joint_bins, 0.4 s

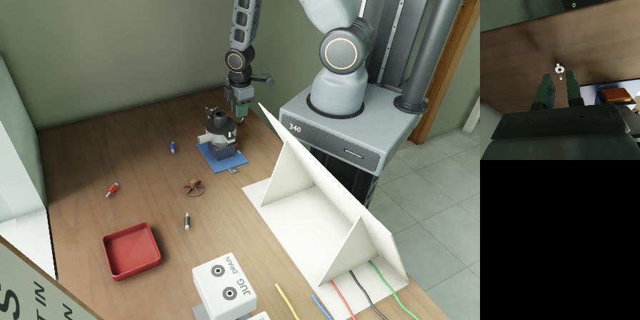R joints 79 36 136 -2 8 -52, 115 -294 58, 0 -1 -100, 42 91 -1, 22. Torso joints 575. Base. Camera 904 331 722, -59 -47 -66, -62 78 1

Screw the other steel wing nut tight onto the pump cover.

128 148 122 121 115 135 60 128 128 128 128
